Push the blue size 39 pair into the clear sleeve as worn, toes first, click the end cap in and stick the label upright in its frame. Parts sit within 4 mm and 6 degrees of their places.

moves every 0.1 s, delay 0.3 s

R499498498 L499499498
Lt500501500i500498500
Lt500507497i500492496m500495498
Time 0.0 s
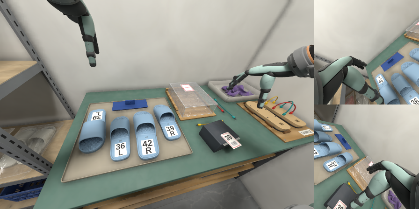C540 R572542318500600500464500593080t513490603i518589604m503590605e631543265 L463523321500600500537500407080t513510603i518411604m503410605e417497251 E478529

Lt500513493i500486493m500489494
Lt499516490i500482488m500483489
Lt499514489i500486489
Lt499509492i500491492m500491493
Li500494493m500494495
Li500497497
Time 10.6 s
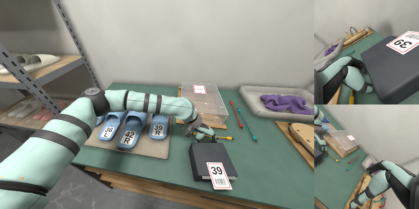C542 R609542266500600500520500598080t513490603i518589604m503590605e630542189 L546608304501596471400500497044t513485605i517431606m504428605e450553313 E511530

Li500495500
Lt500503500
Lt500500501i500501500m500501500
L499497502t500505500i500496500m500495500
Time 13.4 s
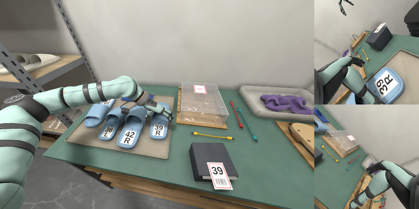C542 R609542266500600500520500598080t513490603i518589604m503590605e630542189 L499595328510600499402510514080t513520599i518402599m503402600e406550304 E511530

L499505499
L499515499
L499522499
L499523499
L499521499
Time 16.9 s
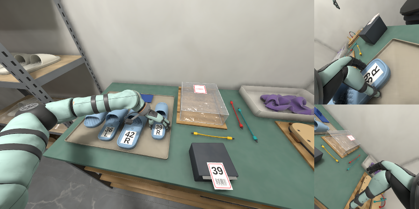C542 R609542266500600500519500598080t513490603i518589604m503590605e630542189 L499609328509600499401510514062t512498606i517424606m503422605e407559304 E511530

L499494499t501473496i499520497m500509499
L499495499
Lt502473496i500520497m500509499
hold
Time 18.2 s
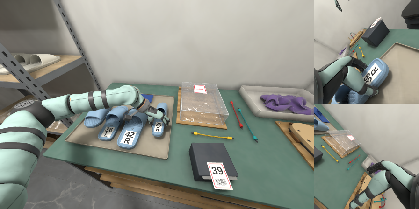C542 R609542266500600500519500598080t513490603i518589604m503590605e630542189 L499604328509600499401510514051t512493605i518430605m503429605e406556304 E511530

L498473495501502500500
L498473488501505499500
L497473480501508499500
L496476471502512499500
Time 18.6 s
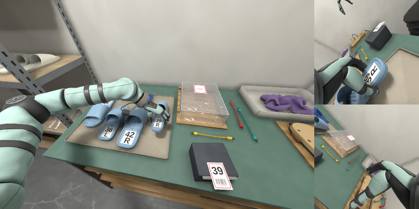C542 R609542266500600500520500598080t513490603i518589604m503590605e630542189 L499595328509600499402510514050t512493605i518431605m503429605e406550304 E511530

L496480463502516498500
L498485460503519498500
L501490461504522498500
L508496469504523497500e511503507
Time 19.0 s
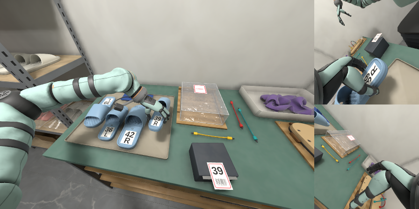C542 R609542266500600500519500598080t513490603i518589604m503590605e630542189 L498585320511599500404510526050t512493605i518431605m503429605e404546302 E511530

L513500478504522497500
L516503488505518497500
L516504495504515497500
L513503498503511497500t503475496i498517498m500506500
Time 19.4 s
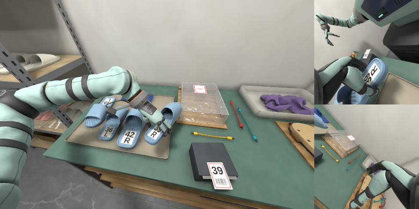C542 R609542266500600500520500598080t513490603i518589604m503590605e630542190 L499580304514599502417511555050t512493605i518431605m503429605e405545303 E511530

L509502500503506498500
L504500500502503499500
hold
hold
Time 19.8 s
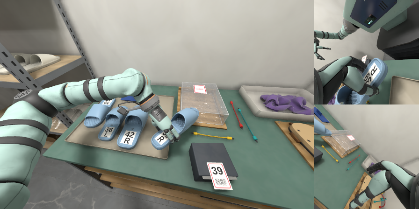C542 R609542266500600500520500598080t513490603i518589604m503590605e630542189 L506582301519598503433510574050t513493605i518430605m503429605e413549307 E511530

hold
L505508504499501500500
L511517509498502501500t500476496i500519498
L515521512499501502500
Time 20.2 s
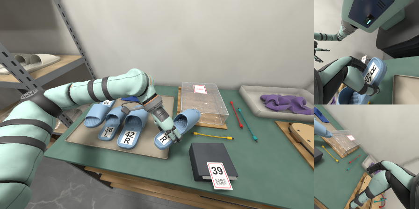C542 R609542266500600500519500598080t513490603i518589604m503590605e630542189 L508583302519598504435509576050t514492605i517430605m503429606e415550308 E511530

L517521512
L517521512500498500500
L516521512501496499500
L516522511502496498500t499476496
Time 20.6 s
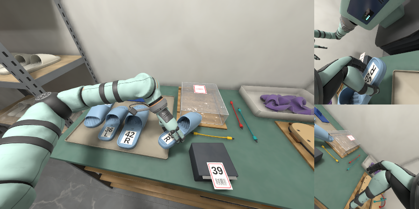C542 R609542266500600500520500598080t513490603i518589604m503590605e630542189 L512590305517598502436510577050t514492605i517430605m503429606e421554310 E511530

L516522510503495498500
L519518511502494498500
L522512513501493498500e520506502
L525507514502492499500
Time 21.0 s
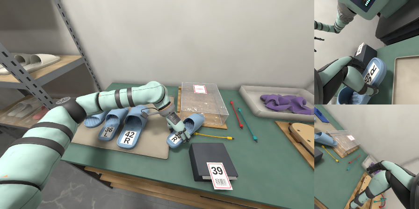C542 R609542266500600500520500598080t513490603i518589604m503590605e630542189 L520600311518598503434510574050t513492605i517430605m503429606e428561312 E511530

L526504514502491499500
L527501513503490498500
L528499513505489497500
L528498513504488496500
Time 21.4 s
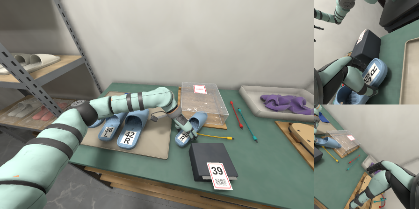C542 R609542266500600500520500598080t513490603i518589604m503590605e630542189 L530607317518598506427510567050t511492605i517430605m503429606e437564312 E511530

L528498512504488497500
L529497510504487498500
L530496509504486497500
L530497508504486497500
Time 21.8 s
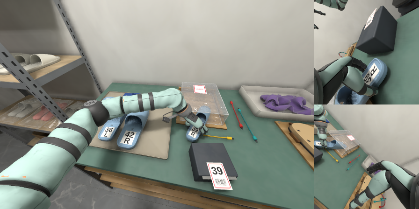C542 R609542266500600500520500598080t513490603i518589604m503590605e630542189 L542608323520597513417509555050t511492605i517431605m503429606e446565312 E511530

L530497507504485498500
L526497506504487498500t503476496i500517498
L520497504504490498500t502482498i500513499m500505499e520491496
L510497502502494499500t500494500i500504500m500502500
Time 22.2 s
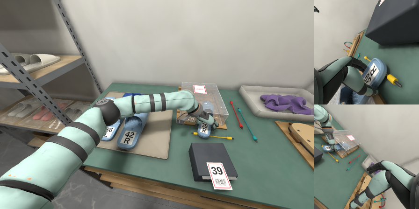C542 R609542266500600500520500598080t513490603i518589604m503590605e630542189 L556608328519596521408509538050t511492605i517431605m503429606e457563311 E511530

L502497500t499500500i499500500m500499500
Lt499501500i500499500m500499500
Lt499501500i500499500m500498500
Lt500501500i500498500m500498500
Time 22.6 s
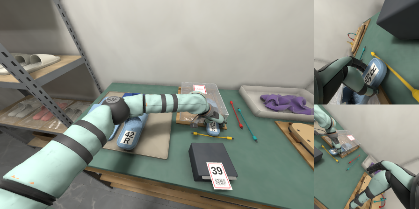C542 R609542266500600500520500598080t513490603i518589604m503590605e630542189 L565608330516595528403509524051t512493605i518430606m503428606e465559310 E511530

Lt500504500i500493500m500493499
Lt501512499i500486499m500488499
Lt501519496i500482497m500485499
Lt501517494i500485495m500485496
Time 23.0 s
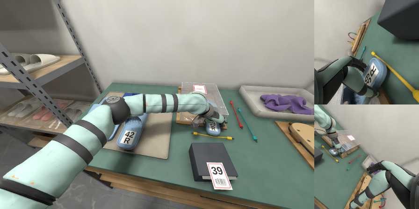C542 R609542266500600500519500598080t513490603i518589604m503590605e630542189 L565608330516595528403509524058t511497605i518427606m503426606e465559310 E511530

Lt501508496i500492496
Li500498498
hold
L499498499
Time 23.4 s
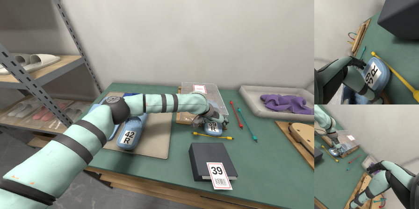C542 R609542266500600500520500598080t513490603i518589604m503590605e630542189 L565608330516595528403509524080t512514602i518407603m503410605e465559310 E511530

hold
hold
hold
hold
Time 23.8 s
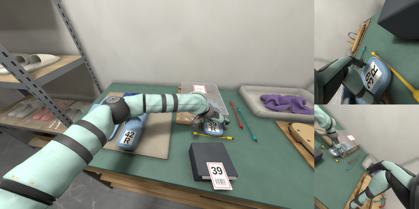C542 R609542266500600500519500598080t513490603i518589604m503590605e630542189 L565608330516595528403509524080t513516600i517408603m503405602e465559310 E511530

L497499486497497504500
L496500473493496509500
L495499469491497508500
L496499471491498506500
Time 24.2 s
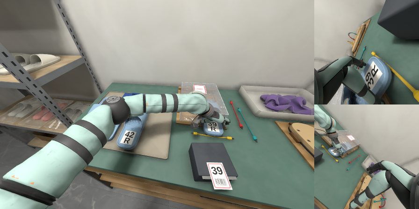C542 R609542266500600500520500598080t513490603i518589604m503590605e630542189 L565608330516595528403509524080t513516600i517408603m503405602e465559310 E511530

L504499476491499504500i500497498
L515500482492500502500i500497498
L526499488494500501500i500497498
L531498493
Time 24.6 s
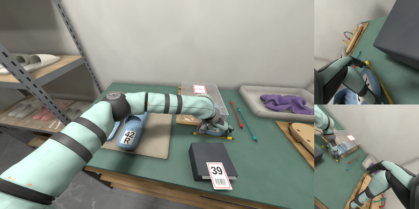C542 R609542266500600500520500598080t513490603i518589604m503590605e630542190 L563609318504598517402501519080t513516600i517408603m503405602e467555310 E511530

L521499503502500499500
L508498512507500498500
L502498516510500497500
L502498519511500497500
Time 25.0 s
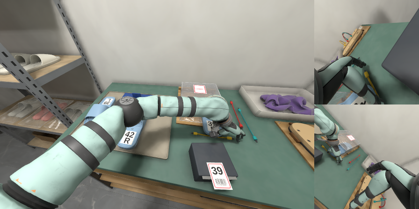C542 R609542266500600500520500598080t513490603i518589604m503590605e630542189 L573609312501600508402500518080t513516600i517409603m503405602e478557305 E511530

L503499523515500497500e505496497
L504499525517500497500e505496497
L503498515511500498500e504499498
L500498504
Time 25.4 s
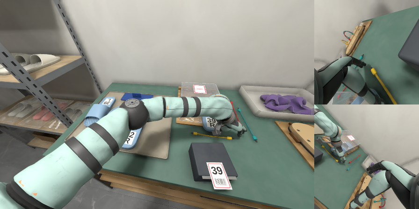C542 R609542266500600500519500598080t513490603i518589604m503590605e630542190 L577609320504598520402501519080t513516600i517409603m503405602e481557303 E511530

L498498500501500499500
hold
hold
L500499503503500500500
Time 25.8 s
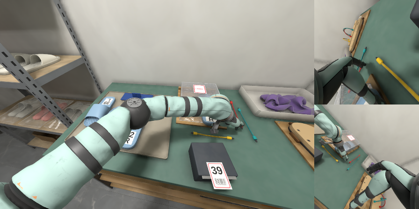C542 R609542266500600500520500598080t513490603i518589604m503590605e630542190 L578609327507593536402500519080t513516600i517409603m503405602e482555303 E511530

L501499507506500499500
L501499508506500499500
L500499509506500499500
L500499509507500498500
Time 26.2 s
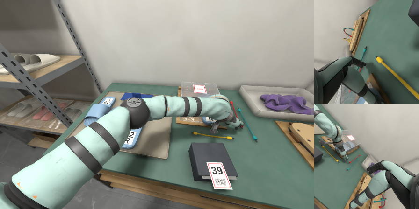C542 R609542266500600500519500598080t513490603i518589604m503590605e630542190 L578609328508592537402501519080t513516600i517408603m503405602e482555303 E511530

L500499507507500498500t499500501
L500499504
hold
Lt499499500
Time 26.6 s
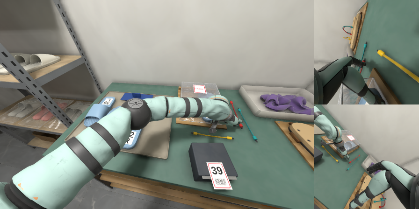C542 R609542266500600500520500598080t513490603i518589604m503590605e630542190 L579609333509588546402501519080t513516600i517408603m503405602e482556302 E511530

L498498499
L498497498
L497493493
L496488487
L495481485t501500500
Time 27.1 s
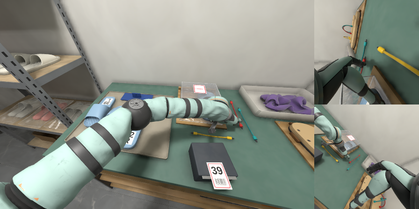C542 R609542266500600500520500598080t513490603i518589604m503590605e630542190 L580609334510587549402501519080t513516601i517408603m503405602e483556302 E511530

L493475486499498500500t501502499i500495497m500499500
L486472487498495501500t501503498i500495496m500498499e490475505
L479471487497492501500
L471471488495487501500
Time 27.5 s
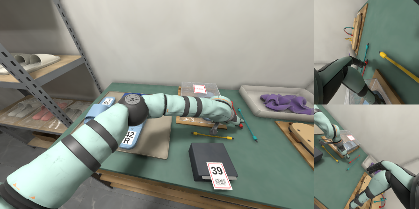C542 R609542266500600500519500598080t513490603i518589604m503590605e630542189 L579605330510586549402501519080t512516601i517408603m503405602e480552304 E511530

L463474489493482502500
L454478491492478502500
L448482493491475502500
L446486496492473502500
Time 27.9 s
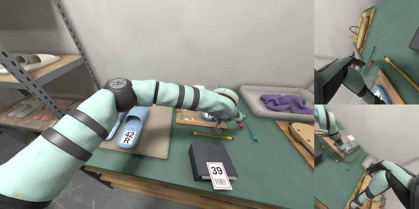C542 R609542266500600500519500598080t513490603i518589604m503590605e630542189 L570593325503589546400501506080t513518599i517406602m503403601e473540307 E511530

L446488499492472501500e472470497
L447490504492471501500e472473495
L447492508493471501500
L447495513494471500500i501497498
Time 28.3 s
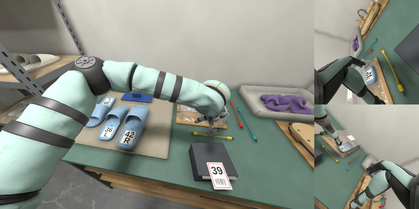C542 R609542266500600500519500598080t513490603i518589604m503590605e630542189 L549586321487593533405498470080t513519599i517406602m503403601e460527308 E511530

L448498517495470500500i501497498
L449499520496470500500i500497498
L449500523496470499500i500497497
L449502525497470499500
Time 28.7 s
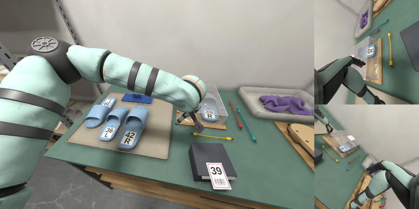C542 R609543266500600500519500598080t513490603i518589604m503590605e630543190 L526584325477596516426493433080t513519599i517406602m503403601e446518307 E511530

L450502526499471499500
L450502527500471499500
L449502528500470499500
L450502529501470499500
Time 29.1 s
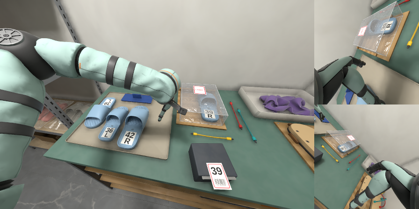C542 R609543266500600500519500598080t513490603i518589604m503590605e630543189 L504585334476597499462490408080t513519599i517406602m503403601e434515305 E511530

L450503529502471499500
L449503528503471499500
L449502527504470499500
L449503527504471499500i500497498
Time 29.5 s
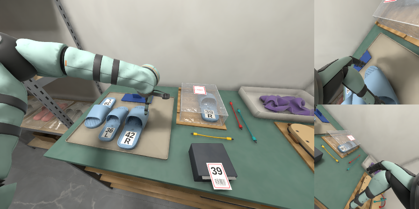C542 R609543266500600500519500598080t513490603i518589604m503590605e630543189 L483586347481598490505491401080t513519599i517406602m503403601e426515303 E511530

L449504527504471500500i500497498
L449505528505471500500i500497498
L450505528506471501500
L450507528507472502500
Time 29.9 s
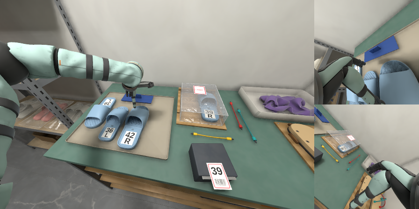C542 R610543266500600500520500598080t513490603i518589604m503590605e630543189 L461588359489599487547494412080t513519599i517406602m503403601e420517302 E511530

L450508529507472502500
L452509528507473502500
L455509527507475503500
L462508523507479502500
